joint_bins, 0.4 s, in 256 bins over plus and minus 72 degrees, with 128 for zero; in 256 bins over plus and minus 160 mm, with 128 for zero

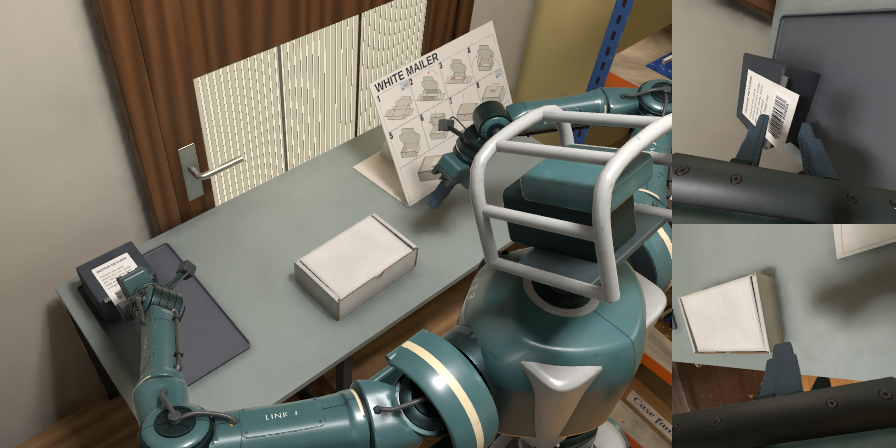R joints 121 63 -117 123 -74 59 -129, 413 -180 139, 19 38 -91, 10 -93 -36, 0. L joints 106 67 -122 94 58 -31 -40, 615 403 89, 77 -1 -64, -64 -1 -77, 36. Torso joints 394. Base. Camera -208 584 1059, 54 -44 -72, -63 -78 1

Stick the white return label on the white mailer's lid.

128 128 128 128 128 128 128 1 127 127 128 126 128 129 128 83 128 128 128 128
